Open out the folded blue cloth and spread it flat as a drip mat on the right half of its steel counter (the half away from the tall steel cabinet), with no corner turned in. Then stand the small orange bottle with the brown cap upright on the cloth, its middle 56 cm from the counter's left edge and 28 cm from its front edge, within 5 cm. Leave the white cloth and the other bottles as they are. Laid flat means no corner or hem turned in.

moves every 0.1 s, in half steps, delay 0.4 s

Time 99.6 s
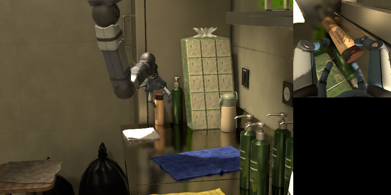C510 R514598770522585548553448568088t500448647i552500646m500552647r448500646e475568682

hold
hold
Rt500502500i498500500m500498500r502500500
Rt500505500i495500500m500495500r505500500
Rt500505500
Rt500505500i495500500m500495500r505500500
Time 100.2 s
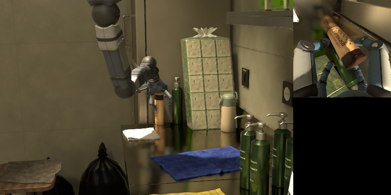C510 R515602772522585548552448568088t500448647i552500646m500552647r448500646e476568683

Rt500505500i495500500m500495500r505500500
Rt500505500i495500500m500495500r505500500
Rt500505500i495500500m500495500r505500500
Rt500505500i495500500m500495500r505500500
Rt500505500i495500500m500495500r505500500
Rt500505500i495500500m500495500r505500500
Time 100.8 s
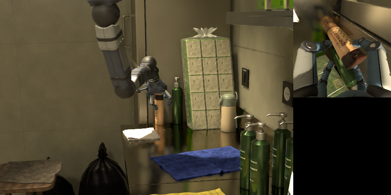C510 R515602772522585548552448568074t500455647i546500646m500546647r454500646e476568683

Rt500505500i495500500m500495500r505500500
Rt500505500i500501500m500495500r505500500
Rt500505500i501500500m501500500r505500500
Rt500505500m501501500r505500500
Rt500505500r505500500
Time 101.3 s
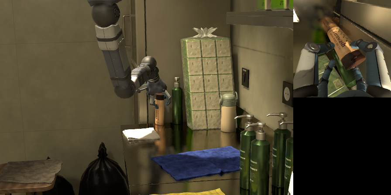C510 R515602772522585548552448568060t500463647i541500647m500539647r461500646e476568683

Rt500505500r505500500
R500500500t500505500r505500500
Rt500505500r505500500
Rt500505500r505500500
Rt500505500r505500500
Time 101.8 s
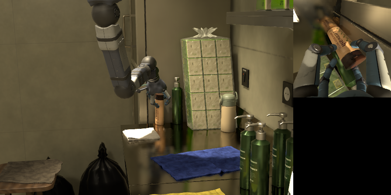C510 R515602772522585548552448568052t500471647i542500647m500539647r468500646e476568683

Rt500505500r505500500
Rt500505500r505500500
Rt500505500r505500500
Rt500501500r505500500
R500500500r505500500
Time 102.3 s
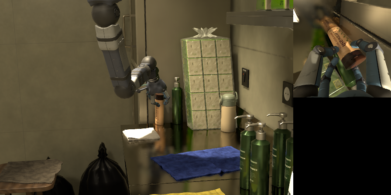C510 R515602772522585548552448568044t500478647i542500647m500539647r475500647e476568683

Rr505500500
Rr505500500
Rr506500500
Rt500505498i493501498m500493498r506500497
Rt500508496i487501497m500488496r510500494
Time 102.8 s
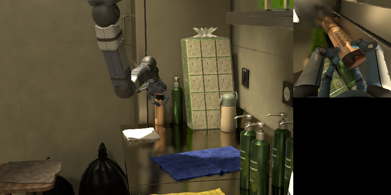C510 R515602772522585548552448568042t500481647i542499647m500540647r482500647e476568683

Rt500511495i482501495m500483495r514500491
hold
hold
hold
Rt500507496i488504497m503485496r512501493
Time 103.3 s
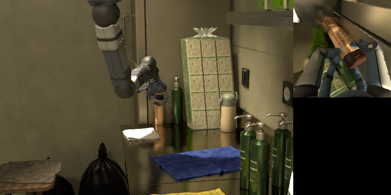C510 R515602772521585548552448568035t500485645i540499646m500536646r487500646e476568683

Ri487504497r513501493
Rt500508496i487504496m503485495
R504498502i485505496m504484495r514501492
Rt500510495i483505495m504482494r516500491
Rt500510494i482505494m504481493r516500490
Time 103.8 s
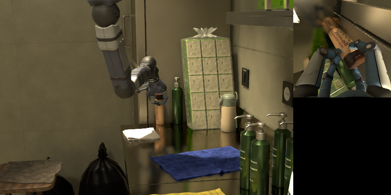C510 R515602772521585548552448568032t500486645i536498646m498534646r488500645e476568683

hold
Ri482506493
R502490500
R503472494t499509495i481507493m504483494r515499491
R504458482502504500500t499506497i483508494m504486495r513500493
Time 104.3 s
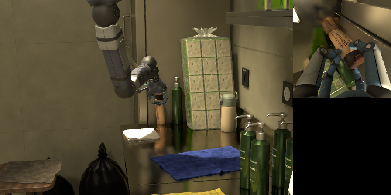C510 R515602772521585548552448568030t500487644i536497646m499533645r489500644e476568683

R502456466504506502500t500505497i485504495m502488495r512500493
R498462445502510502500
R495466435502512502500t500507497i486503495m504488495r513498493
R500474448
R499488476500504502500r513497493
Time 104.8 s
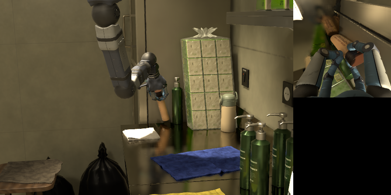C510 R516596769522585548553448567018t500492642i531497644m497526644r494502642e476568683

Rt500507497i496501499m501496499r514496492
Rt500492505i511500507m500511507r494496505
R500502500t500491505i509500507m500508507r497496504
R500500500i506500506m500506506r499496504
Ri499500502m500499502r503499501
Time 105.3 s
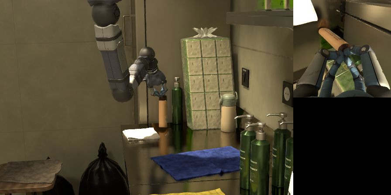C510 R515590757524585548559448562006t500494642i517500639m500516640r495504642e474570676

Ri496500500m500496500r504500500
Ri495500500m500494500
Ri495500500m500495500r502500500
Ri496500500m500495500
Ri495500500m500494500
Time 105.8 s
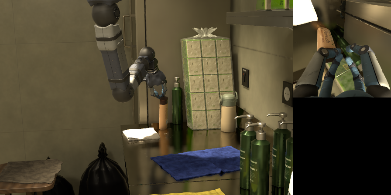C510 R515590757524585548559448562021t500485647i524500647m500523647r493500647e474570676

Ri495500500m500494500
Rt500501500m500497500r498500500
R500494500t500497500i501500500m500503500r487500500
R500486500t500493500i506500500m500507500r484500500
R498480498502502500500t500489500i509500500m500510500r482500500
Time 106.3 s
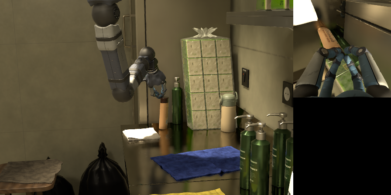C510 R515590757524585548559448562014t500485647i517500647m500515647r495500647e474570676

R498480496t500489500i511500500m500512500r485500500
R497484490504508502500t500489500i512500500m500512500r486500500
R496486485505514507500t500490500i512500500m500513500r487500500
R494488479505518511500t500490500i512500500m500512500r487500500
R494492479505520511500t500489500i512500500m500512500r488500500
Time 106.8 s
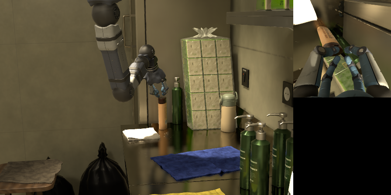C510 R515586757524584548559448561028t500477647i521500647m500521647r480500646e474570677

R494496477505522511500t500489500i512500500m500512500r488500500
R495500475505522513500t500489500i512500500m500512500r488500500
R494504477505520513500t500491500i510500500m500510500r490500500
R493506477505518511500r494500500
R493506477503518510500
